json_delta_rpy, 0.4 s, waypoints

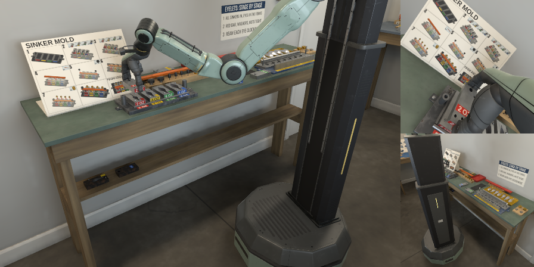R 693 -284 956, 0 -1 -100, 26 -97 1, 103, tips 20 -2 149, 30 120 151, 8 118 150, -13 51 67. Base. Camera 881 979 1420, -31 -81 -49, -93 36 -1

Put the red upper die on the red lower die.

{"arm": {"position": {"x": 2.2, "y": -0.1, "z": -8.7}, "rotation": {"roll": 0.0, "pitch": -0.6, "yaw": 0.1}, "grip": 0.77, "thumb": {"thumb_x": 1.7, "thumb_y": 39.5, "thumb_z": -1.1}, "index": {"index_x": -0.6, "index_y": -16.5, "index_z": 3.1}, "middle": {"middle_x": -0.6, "middle_y": -20.6, "middle_z": -0.1}, "ring": {"ring_x": 0.0, "ring_y": -0.4, "ring_z": 0.2}}}
